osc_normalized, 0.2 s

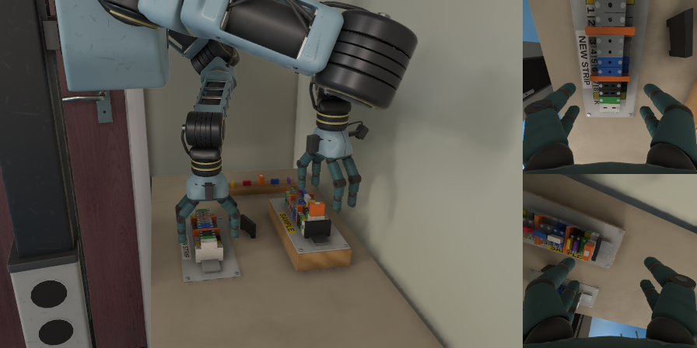R 411 -119 168, 0 0 -100, 21 -98 0, 92, tips 18 -54 131, 19 54 131, -19 54 131, -19 -54 131. L 194 -23 66, 0 1 -100, 99 -15 0, 91, tips 18 54 131, 19 -54 131, -19 -54 131, -19 53 131. Base. Camera -5 -832 542, 34 86 -39, 94 -35 3

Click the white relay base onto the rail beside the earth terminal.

[0.000, 0.000, 0.000, 0.000, 0.000, 0.000, -0.65, 0.000, 0.000, 0.000, 0.000, 0.000, 0.000, 0.000, 0.000, 0.000, 0.000, 0.000, 0.000, 0.001, 0.000, -0.045, 0.000, 0.000, 0.000, -0.63, 0.000, 0.000, 0.000, 0.000, 0.000, 0.000, 0.000, 0.000, 0.000, 0.000, 0.000, 0.000, 0.000, 0.000, 0.000]
